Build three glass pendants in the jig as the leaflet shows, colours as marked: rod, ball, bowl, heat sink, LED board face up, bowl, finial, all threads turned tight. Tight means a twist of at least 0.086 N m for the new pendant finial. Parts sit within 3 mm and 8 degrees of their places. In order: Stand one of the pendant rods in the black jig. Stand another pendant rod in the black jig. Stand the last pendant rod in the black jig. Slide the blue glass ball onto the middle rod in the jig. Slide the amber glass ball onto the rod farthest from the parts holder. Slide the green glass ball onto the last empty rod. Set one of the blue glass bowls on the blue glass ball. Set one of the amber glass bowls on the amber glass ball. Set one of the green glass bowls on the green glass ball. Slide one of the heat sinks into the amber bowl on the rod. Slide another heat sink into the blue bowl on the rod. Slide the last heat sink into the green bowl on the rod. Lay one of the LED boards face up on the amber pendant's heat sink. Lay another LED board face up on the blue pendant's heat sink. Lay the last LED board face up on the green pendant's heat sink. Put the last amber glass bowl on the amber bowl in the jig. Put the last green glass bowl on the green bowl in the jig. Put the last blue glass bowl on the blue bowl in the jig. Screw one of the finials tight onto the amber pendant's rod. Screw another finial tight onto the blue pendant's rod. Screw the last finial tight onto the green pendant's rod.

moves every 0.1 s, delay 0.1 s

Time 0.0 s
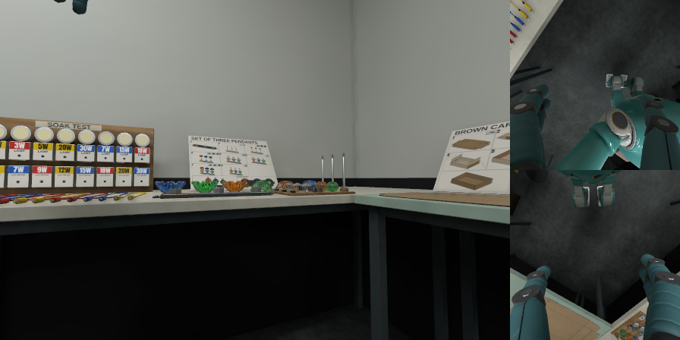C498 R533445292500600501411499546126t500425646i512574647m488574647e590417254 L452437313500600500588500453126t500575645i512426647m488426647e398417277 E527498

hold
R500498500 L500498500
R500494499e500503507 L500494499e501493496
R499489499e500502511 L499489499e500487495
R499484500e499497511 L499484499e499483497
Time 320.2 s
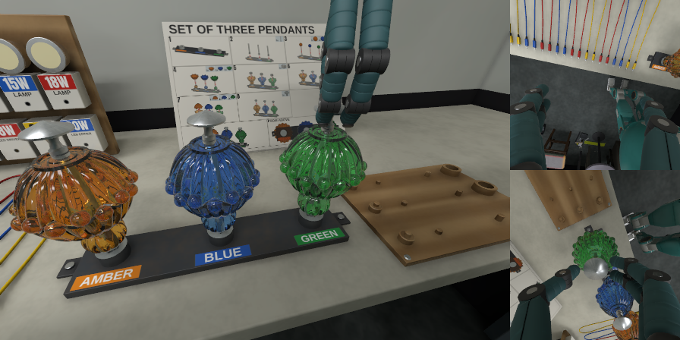C532 R519515308500600500497500400043t500469645i512529646m488529647e593447302 L393488254500600499593500537126t500575645i512426647m488426647e382423181 E482532

R500500500500442500500
R500500499499444500500e500502500
R499500500499455501500
R499500500500467501500
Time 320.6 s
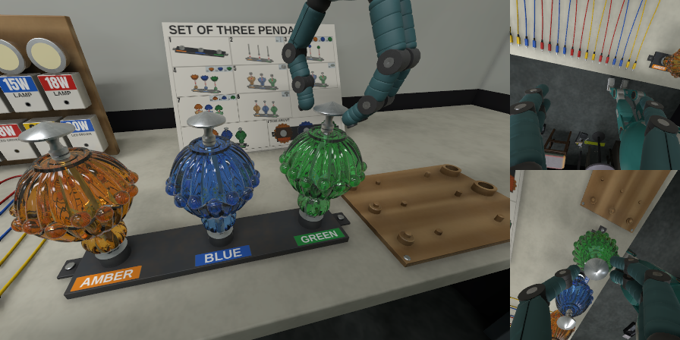C532 R519515308501600500573500432043t500469645i512529646m488529647e593449302 L393488254500600499593500537126t500575645i512426647m488426647e382423181 E482532

R500501500500482500500
hold
hold
hold
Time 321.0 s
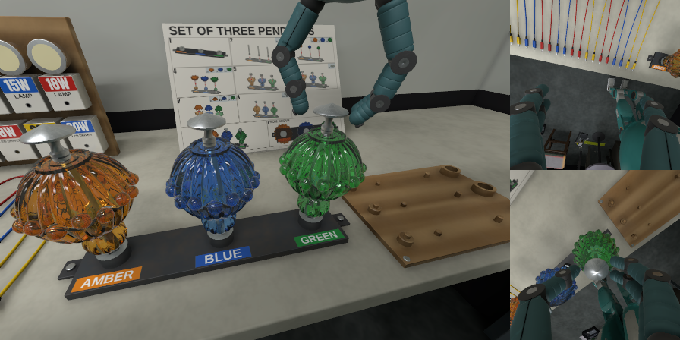C532 R519515308500600500591500458043t500469645i512529646m488529647e593450302 L393488254500600499593500537126t500575645i512426647m488426647e382423181 E482532

Rt500508500i500492500m500492500
Rt500512500i500489500m500488500
R500500499500501500500t500512500i500489500m500488500
R500500499500503500500t500500499i500501500m500500499
R500500500500513500500t500503498i500500499m500498498
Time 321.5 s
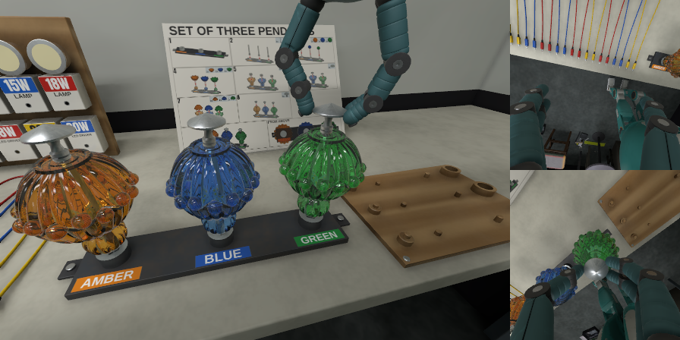C532 R519515308500600500590500457030t500476646i512523647m488523647e593450302 L393488254500600499593500537126t500575645i512426647m488426647e382423181 E482532

R500500501500525500500t500507496i500497498m500495497
R501500501500539500500t500509497i500495498m500493498e500495499
R501499500500551500500t500509497i500494498m500492498
R500499500500557500500t500508498i500494499
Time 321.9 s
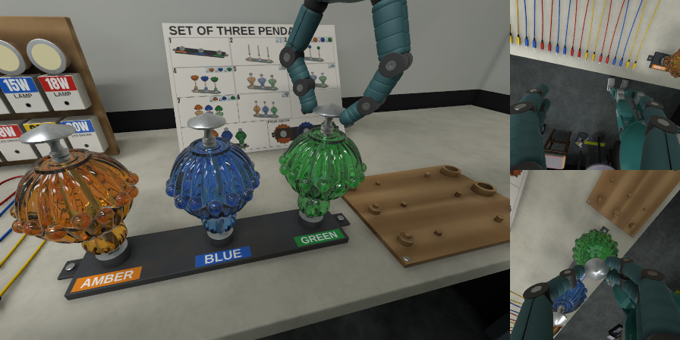C532 R519515308500600500570500429030t500477645i512523646m488524646e593449302 L393488254500600499593500537126t500575645i512426647m488426647e382423181 E482532

R500499500500559499500m500492498
R501499500500558499500e499493499
R501500500501558499500
R501500500501559500500
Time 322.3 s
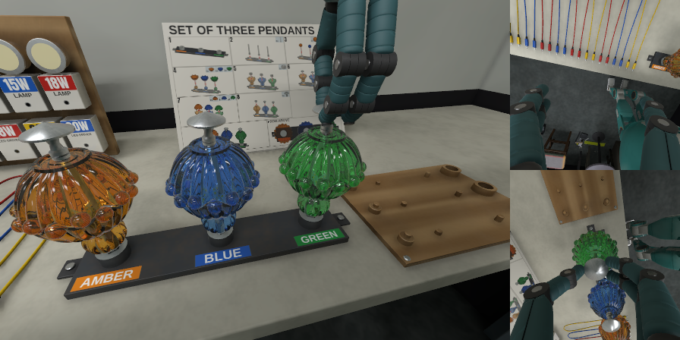C532 R519515308500600500493500400029t500476645i512522646m488524646e593447302 L393488254500600499593500537126t500575645i512426647m488426647e382423181 E482532

R500499499500558500500e500495498
R500500499500559500500
R500500499500558500500
R500500499500558500500e499495499
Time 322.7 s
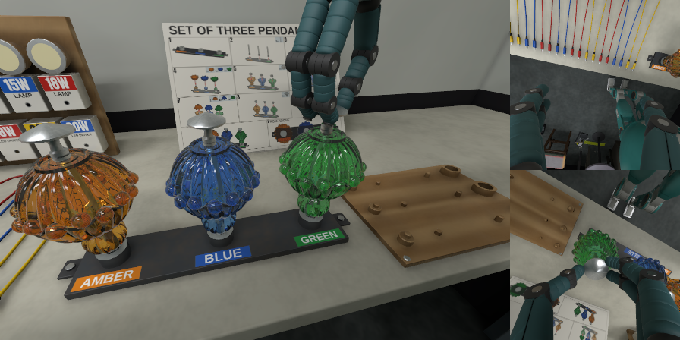C532 R520515308500600500419500441029t500476645i512522646m488523646e593446301 L393488254500600499593500537126t500575645i512426647m488426647e382423180 E482532

R500500499500559499500
R500500499500558499500
R500500499500558500500e499495499
R500500500500558500500
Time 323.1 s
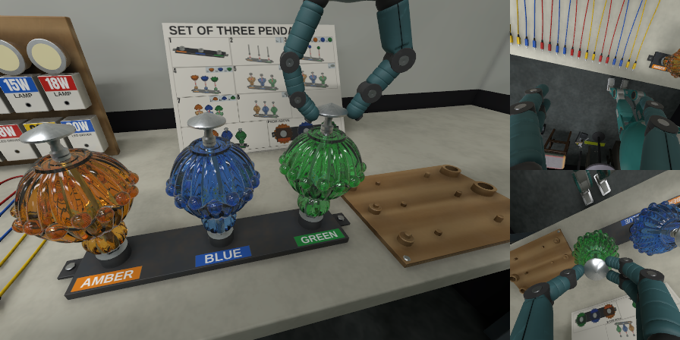C532 R519515307500600500403500523029t500476645i512522646m488523646e592444301 L393488254500600499593500537126t500575645i512426647m488426647e382423181 E482532

R500500500500559500500
R499500500501558500500e498494499
R499500500501558499500
R499500500500559499500
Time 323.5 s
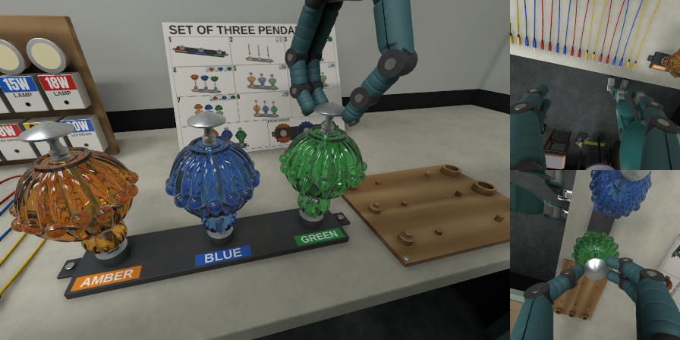C532 R519515307500600500454500589029t500476645i512522646m488523646e592441301 L393488254500600499593500537126t500575645i512426647m488426647e382423181 E482532

R499500500500559500500
R500500500500558500500e499493498
R500500500500557500500
R500500501500559500500
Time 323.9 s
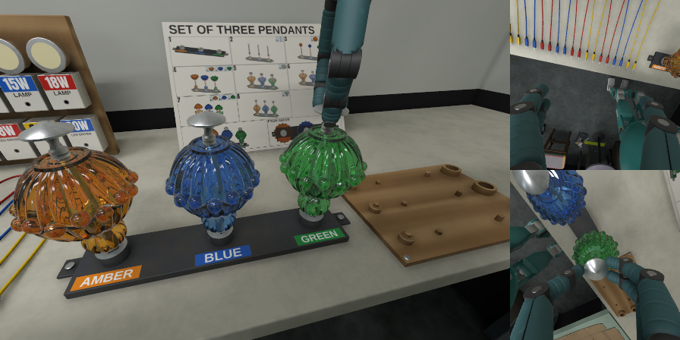C532 R519515307500600500537500593029t500476645i512522646m488523646e591439300 L393488254500600499593500537126t500575645i512426647m488426647e382423181 E482532

R500500501500556499500
R500500501500546499500e497494499
R499500500501533500500
R500500500501518500500
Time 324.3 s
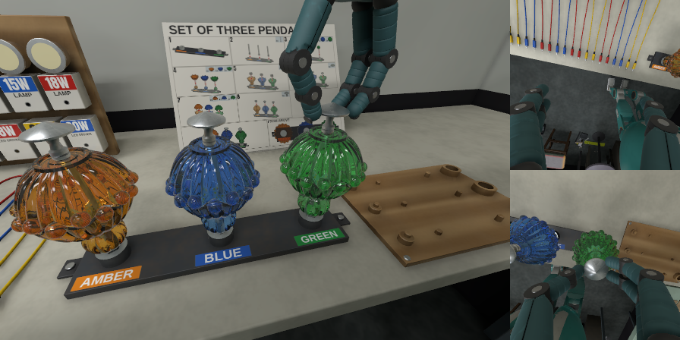C532 R519515308500600500592500539029t500476645i512522646m488523646e590438300 L393488254500600499593500537126t500575645i512426647m488426647e382423181 E482532

hold
hold
hold
Rt500505499i500497499m500496499
Rt500499500i500499500m500499500
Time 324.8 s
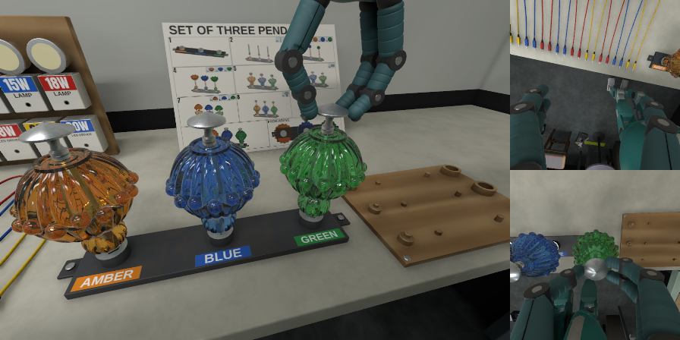C532 R519515308500600500597500524030t500476645i512522646m488524646e590437300 L393488254500600499593500537126t500575645i512426647m488426647e382423181 E482532

Rt500498500i500502500m500502500
R500500500500497500500t500497500i500503500m500503500
R500500500500487500500t500497500i500504500m500504500
R500500500499475500500t500497500i500504500m500504500
R500500499499461500500t500497500i500504500
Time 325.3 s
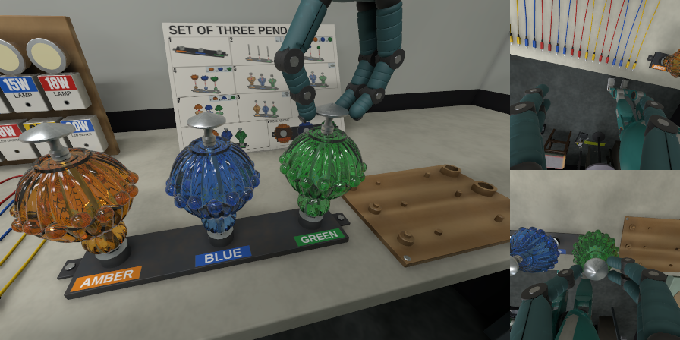C532 R519515308500600500593500537037t500472645i512526646m488527646e590437300 L393488254500600499593500537126t500575645i512426647m488426647e382423181 E482532

R500500499500449501500e502503500
R500500499500443501500m500501500
R501500499500441500500t500499500i500501500
R501500500500441500500
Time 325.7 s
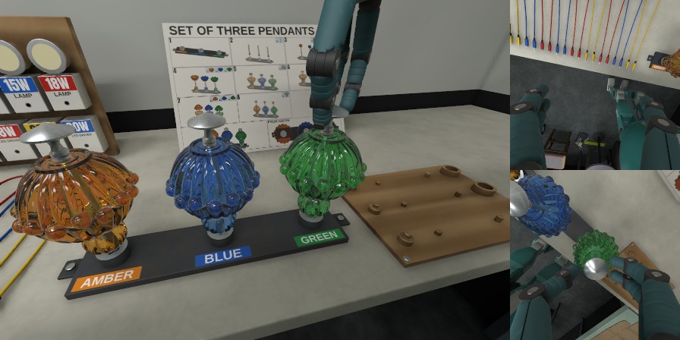C532 R519515307500600500543500590042t500470645i512529646m488529646e591439300 L393488254500600499593500537126t500575645i512426647m488426647e382423181 E482532

R501500500499441500500e502504501
R501500500499442500500
R500500500500442501500
R500499500500442501500e502503500
